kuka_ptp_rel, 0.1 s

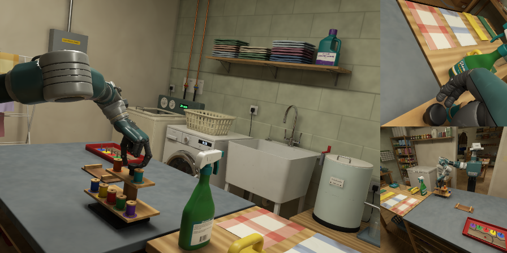R joints 122 53 -123 106 70 -89 106, 558 -297 169, 0 0 -100, 56 -83 0, 37, tips 16 21 125, 24 72 125, 6 72 125, -10 42 56, -22 41 51. Torso joints 674. Base. Camera -58 -1075 454, 73 67 -15, 68 -71 15

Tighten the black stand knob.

PTP_REL {A1 1.19, A2 3.58, A3 -0.78, A4 1.03, A5 0.24, A6 7.37, A7 -12.08}
GRIP(37.9)
SET_ring({ring_x 0.0, ring_y -0.2, ring_z 1.9})
SET_little({little_x 0.5, little_y -1.2, little_z 0.8})
